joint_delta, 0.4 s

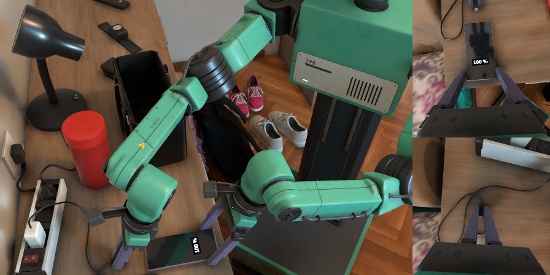R joints 79 12 -56 22 -143 77 55, 664 -233 814, 27 -29 -92, -73 -69 0, 11. L joints 49 3 -42 73 -143 81 -5, 534 -97 815, 33 -35 -88, -72 -69 0, 71. Torso joints 667. Camera 912 138 1599, -58 -37 -73, -53 85 -1

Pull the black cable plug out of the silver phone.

R502497501493499498497515 L500500500500500501500509
